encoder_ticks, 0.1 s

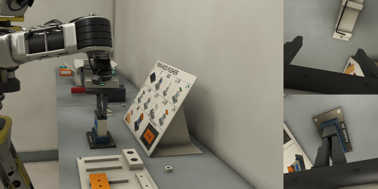R joints 105 36 -109 121 -85 75 -1, 355 -109 116, 0 0 -100, -99 12 0, 7. L joints 105 63 -105 118 -85 85 -36, 383 256 142, 0 0 -100, 100 0 0, 110. Torso joints 433. Base. Camera 193 -1206 436, 26 94 -22, 97 -26 3
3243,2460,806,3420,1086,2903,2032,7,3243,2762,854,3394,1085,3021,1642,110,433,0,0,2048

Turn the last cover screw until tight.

3245,2459,805,3420,1086,2903,2351,0,3243,2762,854,3394,1085,3021,1642,110,433,0,0,2048
